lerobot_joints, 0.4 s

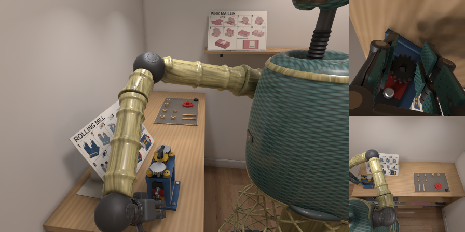R joints 104 -10 61 89 125 100 -3, 530 177 61, -29 -63 -72, 95 -10 -29, 33. Torso joints 655. Base. Camera 445 631 624, 4 -90 -44, -100 -4 -1
{"j1.pos": 104.3, "j2.pos": -10.1, "j3.pos": 60.9, "j4.pos": 88.7, "j5.pos": 124.7, "j6.pos": 100.0, "j7.pos": -3.1, "grip.pos": 29, "t1.pos": 655.5, "forward.pos": 0.0, "left.pos": 0.0, "turn_left.pos": 0.0}

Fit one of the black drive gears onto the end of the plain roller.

{"j1.pos": 104.4, "j2.pos": -9.7, "j3.pos": 60.7, "j4.pos": 89.3, "j5.pos": 124.7, "j6.pos": 99.9, "j7.pos": -3.0, "grip.pos": 20, "t1.pos": 655.5, "forward.pos": 0.0, "left.pos": 0.0, "turn_left.pos": 0.0}
